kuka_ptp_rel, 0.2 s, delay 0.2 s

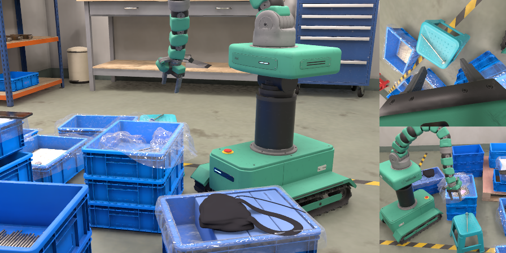R joints 70 17 -17 31 -18 -4 -34, 223 -479 451, -1 -35 -94, -22 91 -34, 82. Torso joints 49. Camera 1197 1221 812, -52 -81 -28, -84 54 0

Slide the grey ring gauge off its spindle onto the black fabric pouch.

PTP_REL {A1 2.07, A2 1.25, A3 -1.07, A4 -2.62, A5 -2.79, A6 3.70, A7 -2.81}
GRIP(50.9)
